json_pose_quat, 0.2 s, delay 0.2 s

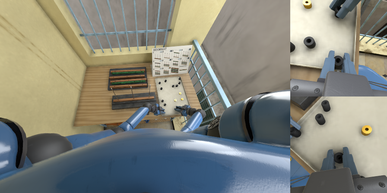R 372 -342 25, 50 50 -71, 71 -71 0, 20. L 355 -206 28, -1 -71 -71, -100 1 0, 20. Base. Camera 92 -6 918, 44 -4 -90, -10 -100 0
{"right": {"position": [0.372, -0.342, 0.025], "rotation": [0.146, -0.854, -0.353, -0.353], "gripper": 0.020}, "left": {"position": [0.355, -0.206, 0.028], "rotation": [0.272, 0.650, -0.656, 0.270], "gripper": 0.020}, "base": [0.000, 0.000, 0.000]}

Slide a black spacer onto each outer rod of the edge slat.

{"right": {"position": [0.376, -0.335, 0.053], "rotation": [0.144, -0.856, -0.351, -0.351], "gripper": 0.000}, "left": {"position": [0.358, -0.196, 0.056], "rotation": [0.270, 0.656, -0.650, 0.273], "gripper": 0.000}}
